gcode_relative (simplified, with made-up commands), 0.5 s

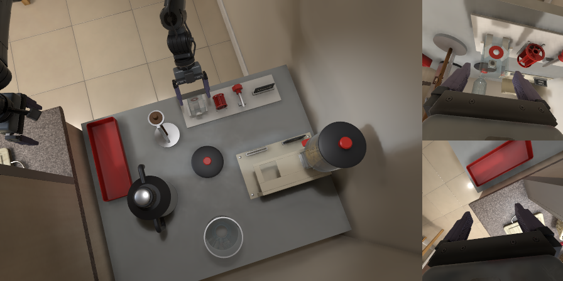R 462 -29 329, 1 1 -100, 93 36 1, 94. L 161 334 105, 55 40 -73, -59 81 0, 94. Base. Camera 502 518 1111, -20 -7 -98, -33 95 0

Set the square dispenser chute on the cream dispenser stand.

T2 G91 G1 X19.0 Y13.3 Z-36.8 A-0.2 B-0.1 C0.0 S94.0
